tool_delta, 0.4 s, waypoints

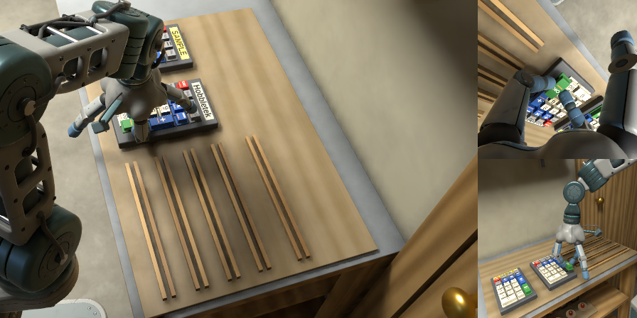R -112 794 632, -6 98 19, -32 -20 92, 14, tips 0 -18 157, 108 0 150, 0 16 157, -107 0 150. Camera 865, 8 82 57, 100 -10 0

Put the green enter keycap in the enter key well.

R500499505500501500486t500503499i500500500m500495498r500500500
